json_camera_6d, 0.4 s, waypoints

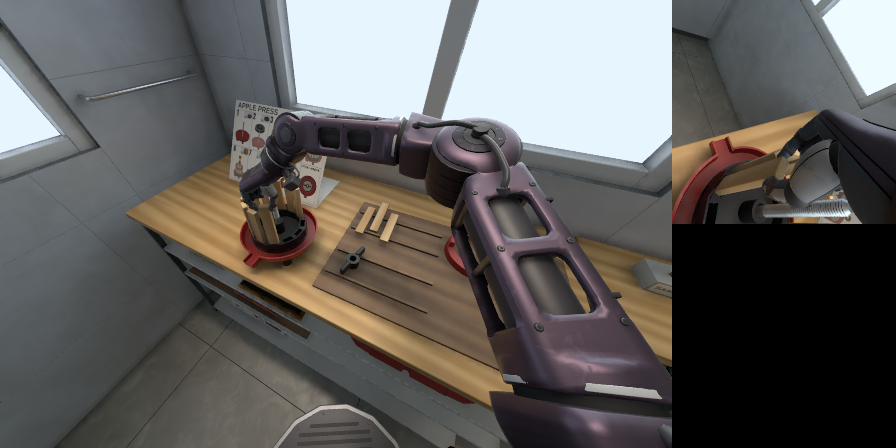R -165 -39 509, -2 61 79, -100 0 -3, 12, tips 14 22 104, 13 55 106, 5 38 53, -9 36 47, -18 35 43. Base. Camera 526, 0 -71 -70
{"arm": {"position": [-0.165, -0.039, 0.509], "rotation": [0.020, 0.792, -0.610, -1.000, 0.001, -0.031], "gripper": 0.012, "thumb": [0.014, 0.022, 0.104], "index": [0.013, 0.055, 0.106], "middle": [0.005, 0.038, 0.053], "ring": [-0.009, 0.036, 0.047], "little": [-0.018, 0.035, 0.043]}, "base": [0.000, 0.000, 0.000]}

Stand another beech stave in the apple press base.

{"arm": {"position": [-0.165, -0.030, 0.516], "rotation": [0.029, 0.792, -0.610, -0.999, 0.010, -0.034], "gripper": 0.000, "thumb": [0.014, 0.032, 0.102], "index": [0.014, 0.045, 0.103], "middle": [0.005, 0.038, 0.053], "ring": [-0.009, 0.036, 0.047], "little": [-0.018, 0.034, 0.043]}, "base": [0.000, 0.000, 0.000]}
